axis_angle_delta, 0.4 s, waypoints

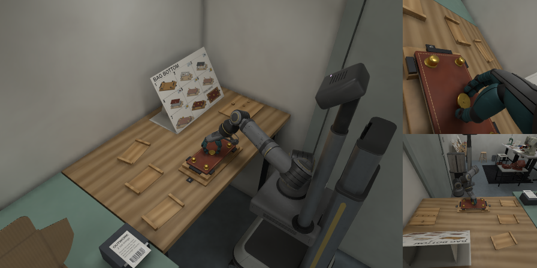R 393 186 53, 0 0 -100, 87 49 0, 33, tips 12 16 105, 20 62 106, 6 62 105. Base. Camera -179 1008 1006, 46 -60 -65, -79 -62 1

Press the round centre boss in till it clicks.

position: -0.1 -0.1 0.7; gripper: 3.4; thumb: 0.1 0.0 0.0; index: 0.0 0.1 0.0; middle: 0.0 0.1 0.0
